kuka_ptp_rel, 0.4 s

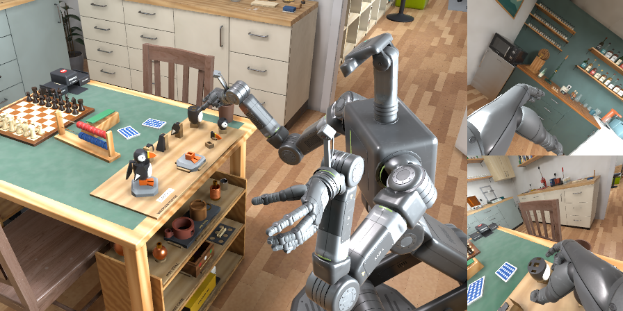R joints 37 28 26 98 -14 -81 87, 535 -635 429, 74 -20 -64, -27 -96 0, 54, tips 15 0 125, 15 93 125, 6 44 74, -10 41 66, -21 39 59. L joints 65 31 9 131 -11 -108 84, 482 455 728, 97 10 -22, 8 -99 -13, 96, tips 15 12 123, 21 -106 124, 4 -106 125, -13 -107 122, -28 -104 102. Torso joints 173. Base. Camera 627 1133 1295, -11 -84 -53, -99 12 1

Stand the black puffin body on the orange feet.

R: PTP_REL {A1 0.56, A2 2.21, A3 2.16, A4 -5.73, A5 3.73, A6 5.10, A7 -2.69}
R: GRIP(53.3)
L: PTP_REL {A1 0.06, A2 0.00, A3 -0.03, A4 -0.04, A5 -0.01, A6 0.00, A7 0.00}
